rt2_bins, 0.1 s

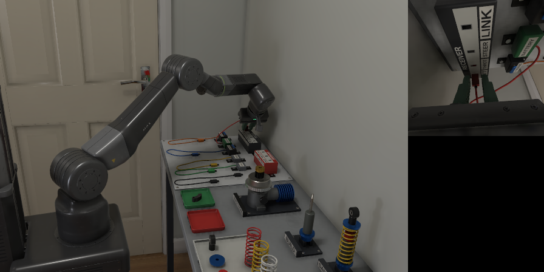R 746 401 896, 7 63 -77, -99 12 1, 21. Base. Camera 67 -1015 1503, 30 87 -39, 95 -32 2

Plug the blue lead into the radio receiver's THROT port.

0 122 118 139 119 127 138 207 128 128 128
